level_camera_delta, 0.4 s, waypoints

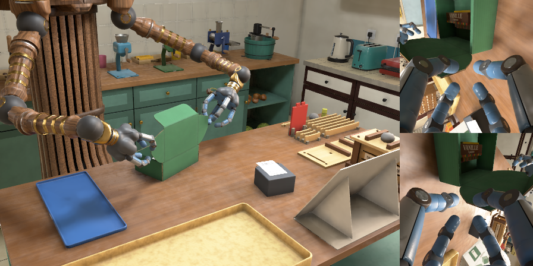R -188 637 1317, 50 58 65, 81 -58 -11, 40, tips 0 -30 179, 29 0 179, 0 29 179, -29 0 179. L 69 636 1657, -50 58 -65, -31 58 76, 40, tips 0 29 179, 30 0 179, 0 -30 179, -30 0 179. Base. Camera 807, 1 39 92, 100 -2 0

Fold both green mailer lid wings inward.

R532501542500500500485t500509500i491500500m500492500r508500500 L468500456499499499485t500491500i490500499m500508500r510500499 B500500500
